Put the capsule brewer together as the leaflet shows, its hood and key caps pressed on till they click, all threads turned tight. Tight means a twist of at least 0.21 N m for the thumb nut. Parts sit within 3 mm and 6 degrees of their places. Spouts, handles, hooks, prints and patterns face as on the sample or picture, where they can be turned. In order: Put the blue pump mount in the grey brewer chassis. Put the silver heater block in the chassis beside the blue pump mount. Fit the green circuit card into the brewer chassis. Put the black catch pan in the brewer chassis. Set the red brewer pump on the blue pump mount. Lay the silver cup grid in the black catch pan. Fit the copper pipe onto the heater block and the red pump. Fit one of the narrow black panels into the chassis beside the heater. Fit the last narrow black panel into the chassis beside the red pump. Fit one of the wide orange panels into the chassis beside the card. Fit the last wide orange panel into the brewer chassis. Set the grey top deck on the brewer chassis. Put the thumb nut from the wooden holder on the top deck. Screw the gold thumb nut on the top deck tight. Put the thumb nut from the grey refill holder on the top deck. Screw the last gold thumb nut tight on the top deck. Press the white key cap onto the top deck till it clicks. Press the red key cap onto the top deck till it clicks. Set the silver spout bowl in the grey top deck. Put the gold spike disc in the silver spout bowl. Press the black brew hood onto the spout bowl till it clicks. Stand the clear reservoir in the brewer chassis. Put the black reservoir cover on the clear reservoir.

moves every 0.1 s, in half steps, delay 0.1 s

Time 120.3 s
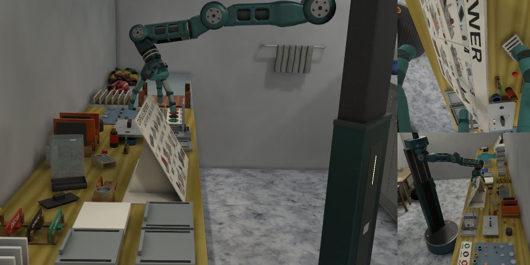C516 R467591669500600500422500562148t500416653i573542653m427542653e516513676

hold
R500494500
R500482500e500482500
R500464500e500464500
R500452500e500450500
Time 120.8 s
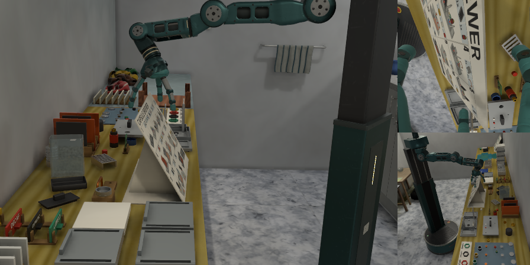C516 R467588669500600500422500562148t500416653i573542653m427542653e516512676

R502448499e500450500
R503452501e500454500
R500454500e500456500
R500456500e500456500
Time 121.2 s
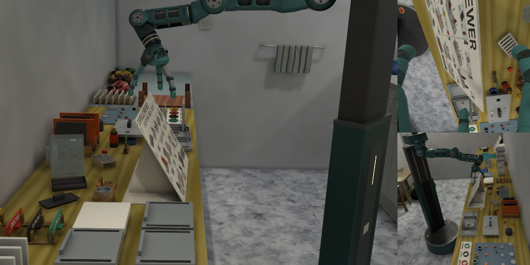C516 R467577669500600500422500562148t500416653i573542653m427542653e516501676

R502462499e500460500
R502478499e502478499
Re500496500
hold
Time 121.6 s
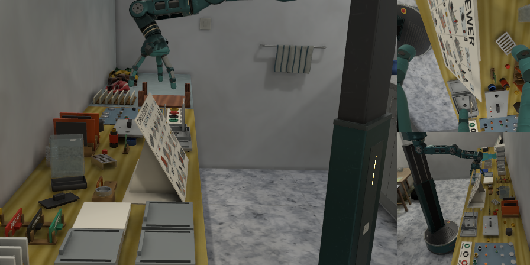C516 R467570669500600500422500562148t500416653i573542653m427542653e516493676

hold
R498496501
hold
hold
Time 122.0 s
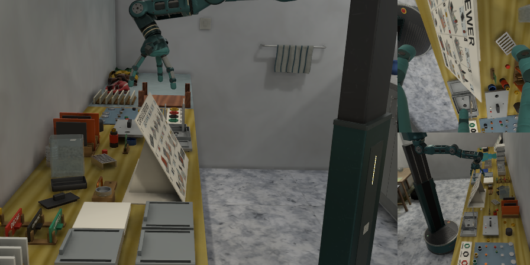C516 R467570669500600500422500562148t500416653i573542653m427542653e516493676

R494500502501500504500
R482502503501500508500
R468502501501500513500
R460504502501500519500e504542499
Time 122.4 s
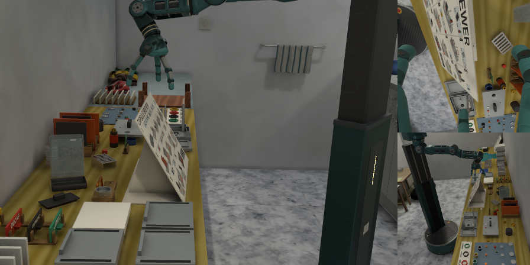C516 R464571669496600501422497562148t500416653i573542653m427542653e516494676

R454502503500500523500e506544500
R452498503501500525500e509548501
R454494503502500527500e510554498
R458490503502500527500
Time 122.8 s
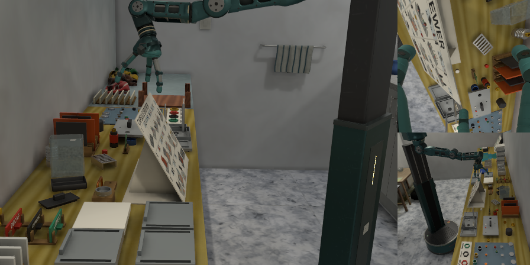C516 R454571669480598501424483562148t500416653i573542653m427542653e518504676

R468490501502500523500
R477492500501500519500
R483492500501500515500
R492496501501500508500
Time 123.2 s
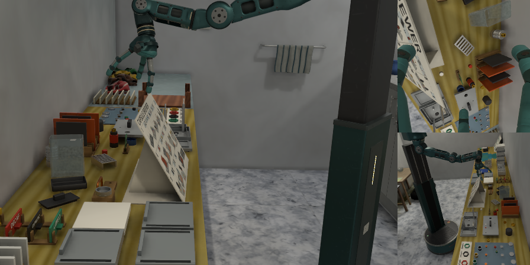C516 R447568670464593502427471562148t500416653i573542653m427542653e521513675

R496496501
hold
hold
hold
R495490504503492501500
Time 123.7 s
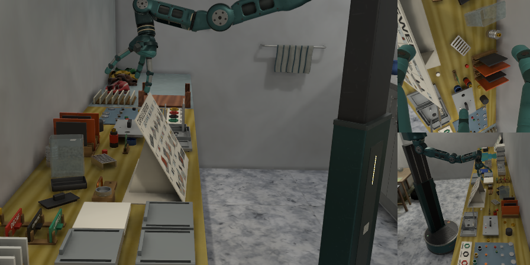C516 R446568670462592503428469562148t500416653i573542653m427542653e521515675

R491480510507482502500
R489484517512470504500
R491496523515460505500
R494504528517454506500
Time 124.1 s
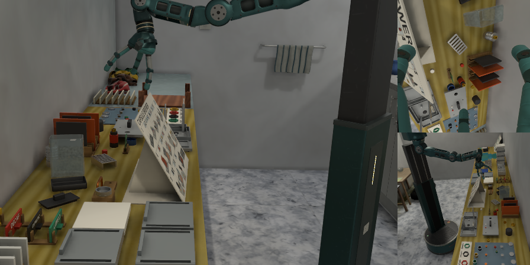C516 R445565672460592502421465551148t500416653i573542653m427542653e520510675

R496506534520448507500
R500508534519444506500
R506508532520444501500
R508504531518444497500
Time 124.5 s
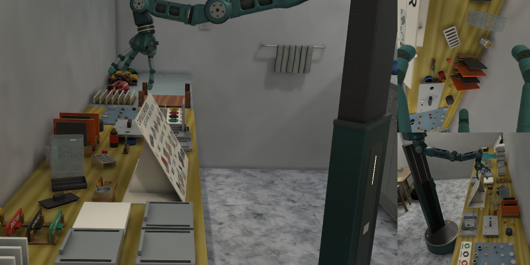C516 R444566678456590498411456513148t500416653i573542653m427542653e519509677

R510500532518444495500
R513496534517444494500
R517498532518444491500
R514494531518444491500
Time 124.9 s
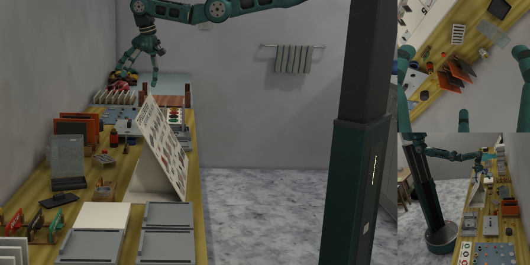C516 R446567685461592492413460470148t500416653i573542653m427542653e519508678

R512494532515444490500
R510494532515444490500
R508492533515444490500
R508494533515444490500
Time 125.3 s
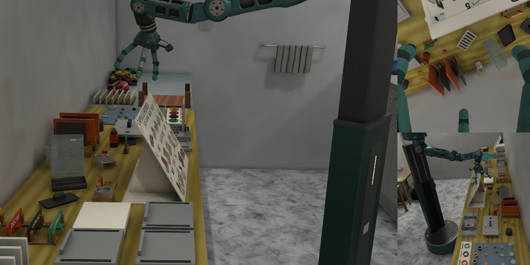C516 R449566693471595489432472432148t500416653i573542653m427542653e519507680

R506494532514442491500
R504494533514442491500
R503494535514444491500
R503494535512444491500
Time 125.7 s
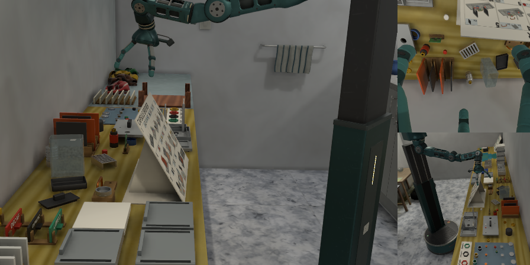C516 R451564700483598489465484408148t500416653i573542653m427542653e520508681

R502496533512442491500
R500498534511442494500
R500500534511442494500
R502504533511444494500
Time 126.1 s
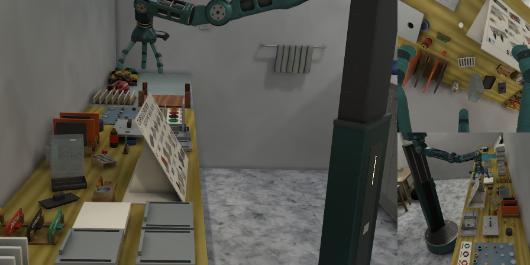C516 R451564707493600493506493400148t500416653i573542653m427542653e521512683

R503510531511446494500
R501520525507456495500
R501528519506466498500
R502532512504478499500
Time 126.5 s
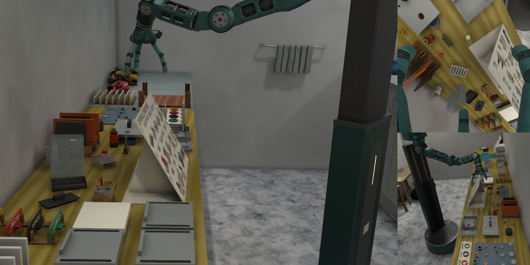C516 R452566714500600498544499410148t500416653i573542653m427542653e524517686

R502530506502490499500
R500516500
hold
R500500500
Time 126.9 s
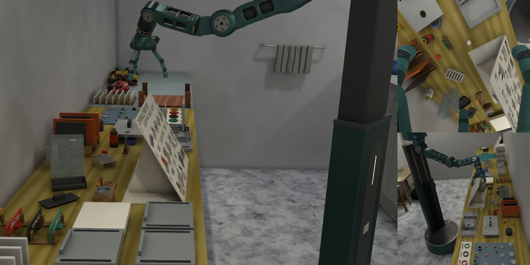C516 R452571716501600500553500415148t500416653i573542653m427542653e525520687

hold
R503498501
R512486504500504500500
R526476507499508498500
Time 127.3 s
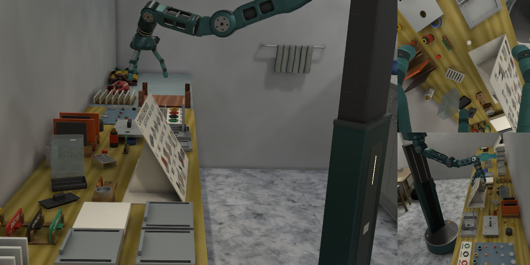C516 R452571716501600500552500415148t500416653i573542653m427542653e525520687

R545480513499516498500
R564492516501522497500
R585504521502526499500
R597512523500528500500
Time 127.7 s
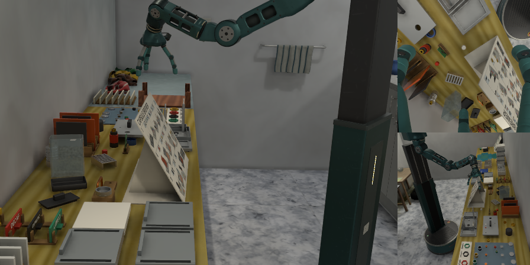C516 R463568719501600500541500409148t500416653i573542653m427542653e530528687

R601520524500530500500
R601522524500530500500
R603524523500528500500
R603524523500528500500
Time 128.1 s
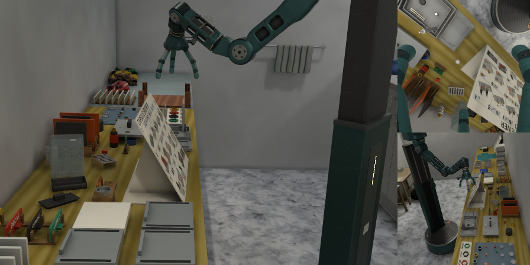C516 R485572724499600500520500402148t500416653i573542653m427542653e543544688

R602526521502530499500
R602526521502530499500
R602524521502528499500
R600524522500528500500
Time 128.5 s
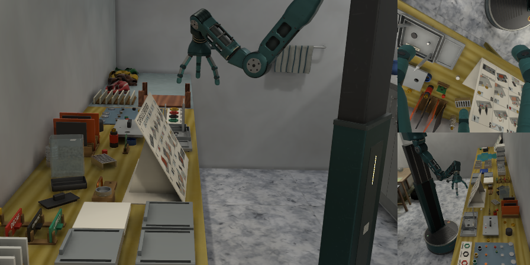C516 R507577728499600502498502400148t500416653i573542653m427542653e557555688

R602524521500530500500
R602524521503530501500
R601522519503528501500
R603522517503528501500
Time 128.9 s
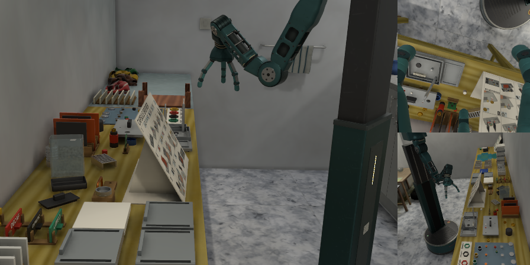C516 R529582733497600503477502403148t500416653i573542653m427542653e571562687

R603520517502530499500
R603518517502532499500
R603518517502532499500
R604518514500534500500
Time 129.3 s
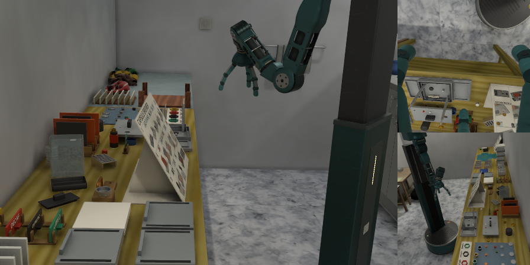C516 R551586736497600505455503411148t500416653i573542653m427542653e585567684

R603514512500536500500
R602512510500536500500
R604512510499538498500
R604512510497540499500
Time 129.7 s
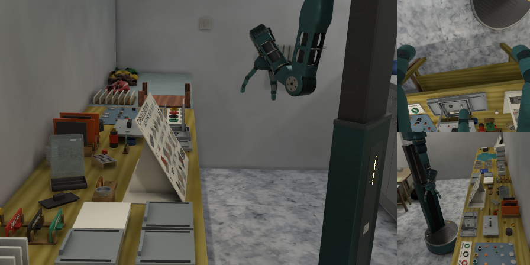C516 R574589739497600505433502426148t500416653i573542653m427542653e595569679

R604514508497542497500
R596518506495542498500
R579526504495536498500
R558532501495528498500
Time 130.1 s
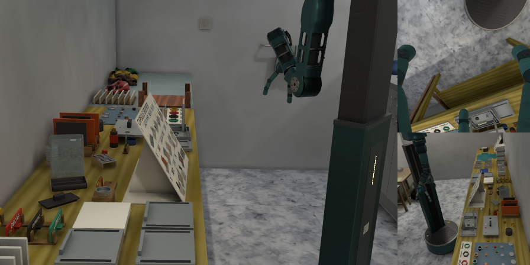C516 R595593740498600502414500449148t500416653i573542653m427542653e599569677

R534532500497516497500
R515528501499508496500
R503516501499502498500
hold
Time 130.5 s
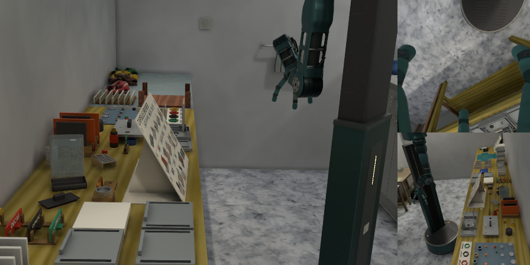C516 R602599740500600500409500459148t500416653i573542653m427542653e600570675

R500500500
R500500500
hold
B505500500
B513500500
B523500500
